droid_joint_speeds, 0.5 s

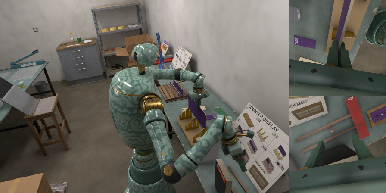R joints 1 60 29 122 105 -140 72, 381 -526 203, 30 -26 -92, -21 -96 21, 60. L joints 83 8 -74 101 129 -136 50, 401 -17 190, -1 0 -100, -100 0 1, 3. Torso joints 338. Base. Camera -50 -1082 933, 9 87 -48, 98 -17 -13

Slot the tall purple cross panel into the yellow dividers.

[0.00, 0.00, 0.00, 0.00, 0.00, 0.00, 0.00, 0.45, -0.33, -0.02, 0.04, -0.04, -0.34, -0.02, -0.11, 1.00, 0.000, 0.000, 0.000, 0.000]
